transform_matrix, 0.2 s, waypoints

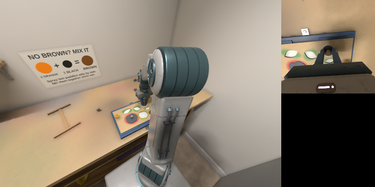R 389 -164 38, -1 0 -100, -5 -100 0, 26. Base. Head -31 40. Camera -4 106 533, 65 -40 -65, -52 -85 0
matrix: 0.999 -0.051 -0.006 0.389 -0.051 -0.999 0.002 -0.164 -0.007 -0.002 -1.000 0.038; gripper: 0.026
base: 0.000 0.000 0.000
head: -0.548 0.707

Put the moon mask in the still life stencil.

matrix: 0.999 -0.051 -0.006 0.389 -0.051 -0.999 0.004 -0.164 -0.007 -0.003 -1.000 0.048
